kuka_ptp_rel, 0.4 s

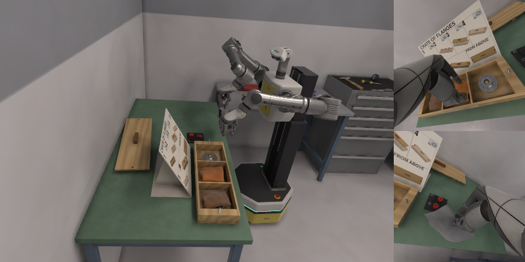R joints 129 15 -87 85 -86 91 -67, 469 183 233, 0 0 -100, 94 -34 0, 0, tips 17 39 135, 18 55 136, 7 49 68, -11 47 60. L joints 67 113 -60 111 -87 58 -148, 503 478 212, 0 0 -100, -98 -18 0, 14, tips 15 -29 134, 16 -72 135, 7 -47 80, -11 -43 71. Torso joints 610. Base. Camera 828 1554 866, -13 -85 -51, -99 11 7

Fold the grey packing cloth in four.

R: PTP_REL {A1 -0.33, A2 1.06, A3 -0.16, A4 1.00, A5 -0.26, A6 -0.18, A7 -0.08}
L: PTP_REL {A1 0.24, A2 -1.02, A3 0.65, A4 0.47, A5 0.18, A6 0.58, A7 0.86}
L: GRIP(14.1)
